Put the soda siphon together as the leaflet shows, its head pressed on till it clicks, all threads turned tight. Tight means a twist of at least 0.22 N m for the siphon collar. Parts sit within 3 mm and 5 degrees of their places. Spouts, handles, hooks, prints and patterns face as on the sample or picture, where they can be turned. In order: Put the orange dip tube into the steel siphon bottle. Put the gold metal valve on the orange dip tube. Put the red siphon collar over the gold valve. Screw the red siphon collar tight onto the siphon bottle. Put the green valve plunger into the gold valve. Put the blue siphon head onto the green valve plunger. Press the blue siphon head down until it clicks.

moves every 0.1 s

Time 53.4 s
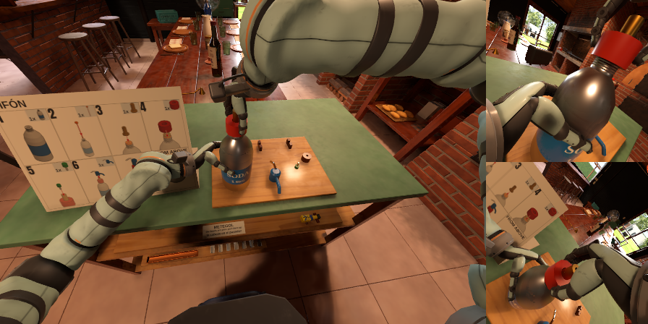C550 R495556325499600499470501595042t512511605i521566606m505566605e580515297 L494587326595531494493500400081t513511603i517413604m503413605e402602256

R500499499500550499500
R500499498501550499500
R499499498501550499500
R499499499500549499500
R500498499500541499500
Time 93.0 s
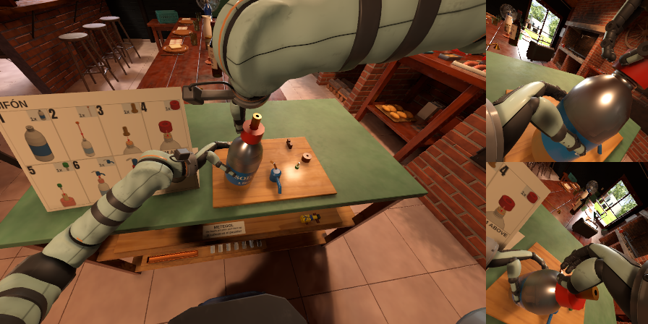C549 R497558323500600499499501600019t514527603i520558605m505559604e571500291 L495586325595530493494495400077t503509602i520422606m505419606e403601257

R501499499500515500500t497478502m500502501 L500499500501499500500
R501498499500514500500t499495500
R501498499500514500500t501506499 Lt501470501
R501499499500515500500t501509499 L502499499501499500500
R501499499500515500500
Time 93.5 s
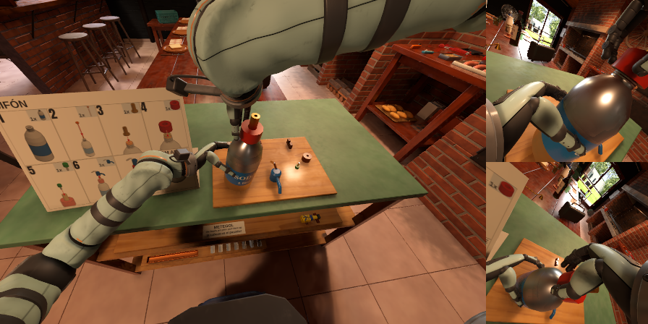C549 R497558323500600499527501596033t512515604i520560605m505561606e563495288 L495586325595530494495494400077t503509602i520421606m505419606e403601257

R501499499500515500500 Lt502470501
R501500499500515500500 L501499500501499500500
R501500499500514499500 L501499500
R501501499500514500500 Lt503470502
R501501499500513500500m500498499 L501499500501498500500
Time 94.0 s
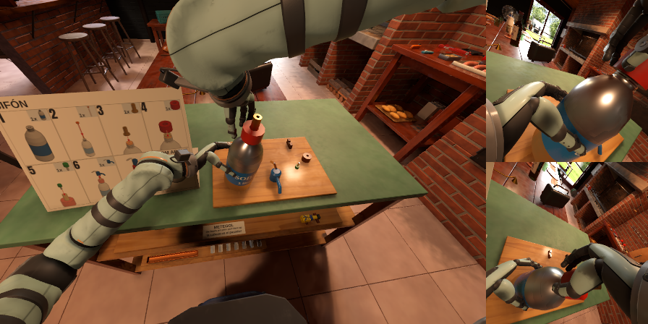C549 R497558323500600499553501585031t513517604i520560605m506562606e554491286 L495586325595530494495495400077t503509602i521422606m505419606e404602257

R501502499500511500500
R501501498500508500500m499497499
Rm499497500
Lt504469502i497522499m498511499
hold
Rm499497500
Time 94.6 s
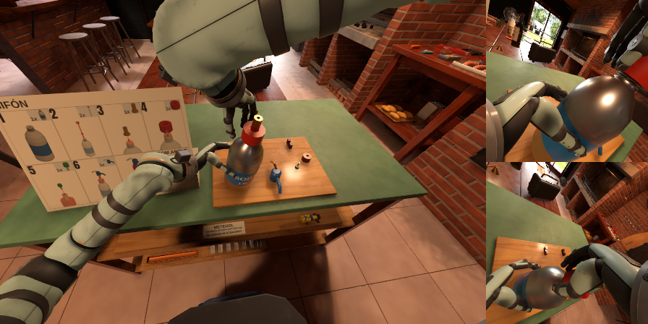C549 R497559323500600500562500578031t513518604i520560605m506562605e550490284 L495586325595530495496495400077t504511602i521423607m504420606e404602257

Lt505470503m498510500
Rm499496500 Lt506471503i498521500
hold
Lt506472503i497519500m499509500
R501499499500500500500
hold
Rm499496500 Li498520499
hold
Rt500495500i500505500m498502500 Lt506471503
Rt500490500i500511500m498509499
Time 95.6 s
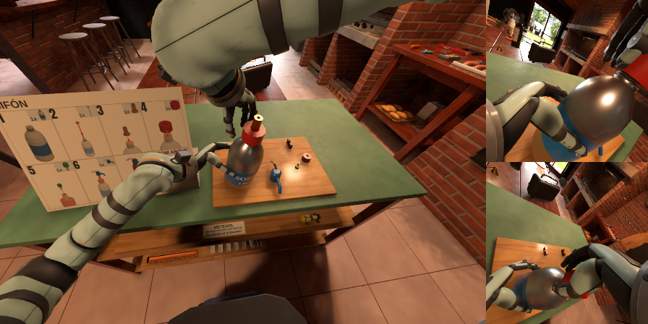C549 R497559323500600500562500578031t513517604i520561605m505561606e550490284 L495586325595530495497496400077t505511602i521423607m504420606e404602256

Rt500488500i500512500m498513499
Rm499512499
Rm499509500 Lt504472503i497520500
Rm499506500
Rm500502500
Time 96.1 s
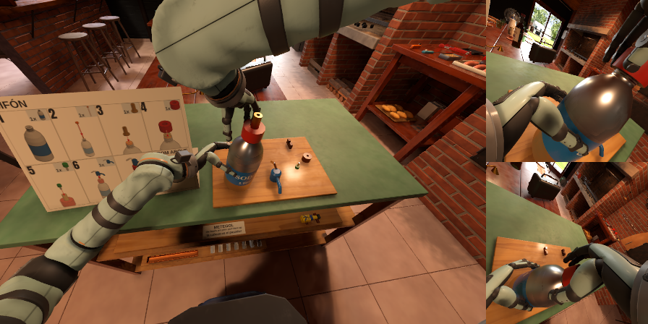C549 R497559323500600500562500578058t513505604i520573605m504578605e550490284 L495587325595530496497496400077t506511602i519422606m503420606e404602256

Rm501499500
R501498499500499500500m501496500 Lt503471503i498522500
R501499499500497500500m501496500
R501500499500495500500
R501499499500491501500 Lt503470502i499523499m501511500
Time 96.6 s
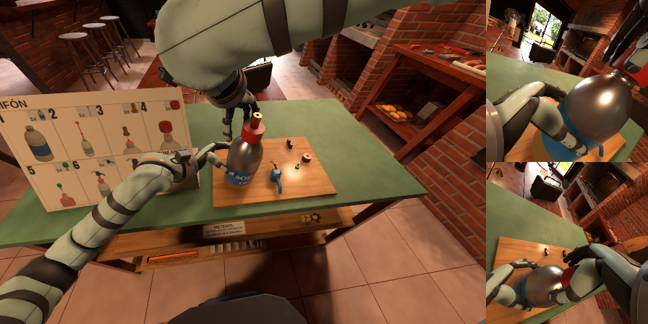C549 R497559323500600500559500581057t513505604i520573605m505575605e551490284 L495586325595530496497496400077t505510602i519422607m503420606e404602256

R501498499500485501500
R502497500500477500500
R502498500500469500500
R501498500500462500500
R501498499500458500500
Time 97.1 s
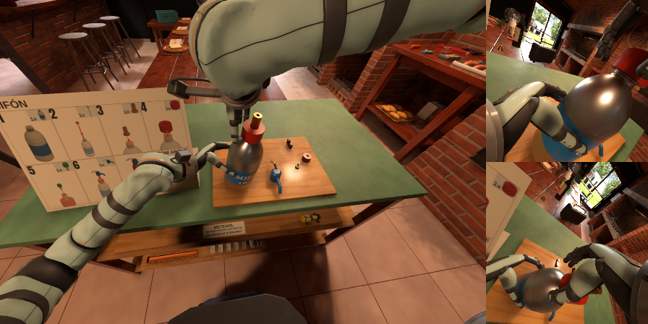C549 R497558323501600499514500599056t513505604i520573605m505574605e566497289 L495586325595530496497495400077t505510602i519422606m504419606e404602256

R501498499500457501500
R501497500500460501500
R501497500500467501500
R501498500500477500500 Lt502471502
R501499499500489500500
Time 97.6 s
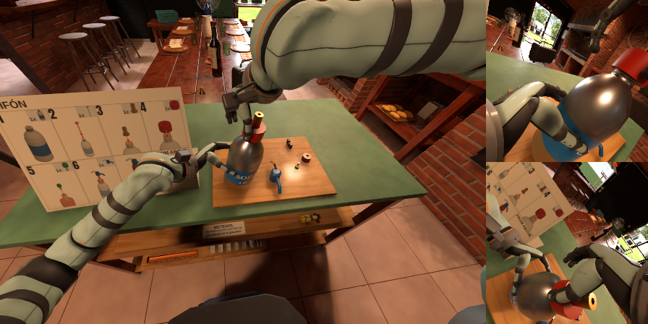C549 R497558324500600500450500587057t514504604i520573605m505574605e583510293 L495586325595531496497495400077t507510603i519421606m504419606e404602256

R500499499
hold
Rt498501500 Lt499471501
R500499498t498506500i500495500m500495500
R501499496t498511500i500489500m500490500
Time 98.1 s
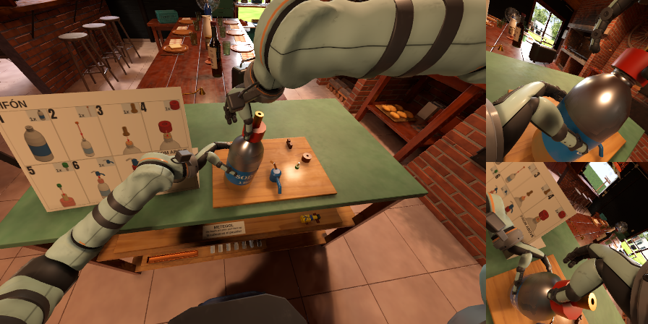C549 R497558323500600500448500586052t514507604i520571605m505572605e584511293 L495586325595530496497495400077t506509603i519421606m504419606e404602256

R501499495t499513500i500488500m500488500
Rt499508500i500497500m500498500
R500499499500501500500t500520496i499493499m500493498 Lt499470501i498527499m501514499
R500498500500504500500t502533490i498486497m500486496
R501498499500509500500t502537485i498482495m500482494 Lt498470501
